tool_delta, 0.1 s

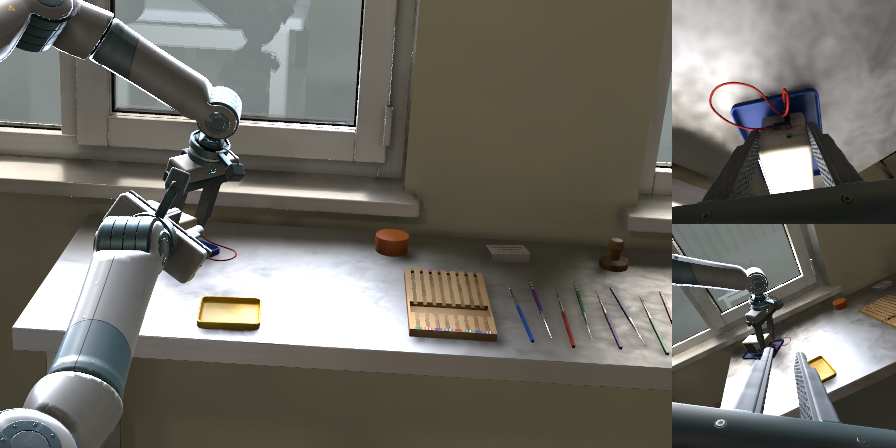R -179 553 1442, 11 25 96, 83 51 -23, 28. L -234 736 1885, -26 94 23, -67 0 -75, 60. Camera 786, 2 35 94, 100 -6 0

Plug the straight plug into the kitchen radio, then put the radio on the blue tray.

R500500500 L500500501500500500535
